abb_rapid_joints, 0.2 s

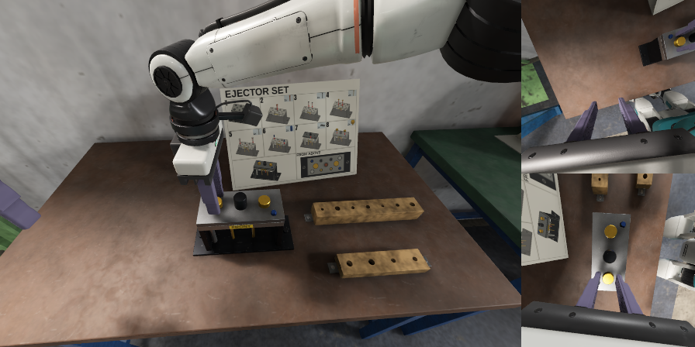R joints 119 -9 -116 76 127 -71 163, 426 94 154, 0 0 -100, -100 3 0, 35. L joints 121 80 -90 122 -68 112 -139, 318 356 259, 0 0 -100, -10 -100 0, 50. Torso joints 355. Base. Camera 151 0 507, 71 0 -71, 0 -100 0
T_ROB_R: MoveAbsJ [118.8,-9.2,-116.1,75.6,127.3,-71.3,163.3], vmax, fine, tool0;
T_ROB_R: g_MoveTo 35.5;
T_ROB_L: MoveAbsJ [120.5,79.6,-90.0,121.8,-68.3,112.2,-139.1], vmax, fine, tool0;
T_ROB_L: g_MoveTo 50.2;
Set_torso [354.9];
Set_base [0.0,0.0,0.0];

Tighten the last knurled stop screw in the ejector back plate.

T_ROB_R: MoveAbsJ [117.9,-8.8,-114.9,75.6,125.8,-72.1,157.2], vmax, fine, tool0;
T_ROB_R: g_MoveTo 40.5;
T_ROB_L: g_MoveTo 50.8;
Set_base [-0.1,0.0,0.0];
